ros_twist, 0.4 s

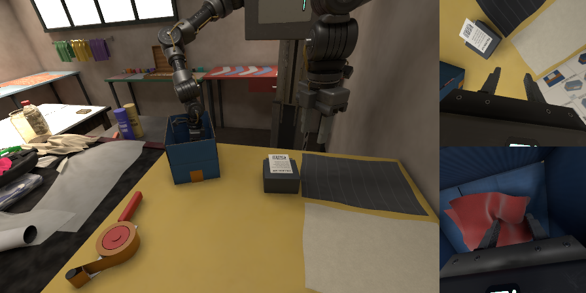R 496 -238 836, 8 -9 -99, -72 -70 0, 56. L 559 270 1094, 0 1 -100, 57 82 1, 50. Base. Camera 1050 364 1366, -65 -53 -54, -59 80 -8

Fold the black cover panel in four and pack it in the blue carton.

right_twist: {linear: {x: 0.006, y: 0.007, z: 0.047}, angular: {x: -0.01, y: -0.02, z: 0.02}}
right_gripper: {position: 0.056}
left_twist: {linear: {x: 0.000, y: 0.000, z: 0.000}, angular: {x: 0.00, y: 0.00, z: 0.00}}
left_gripper: {position: 0.050}
cmd_vel: {linear: {x: 0.000, y: 0.000}, angular: {z: 0.000}}
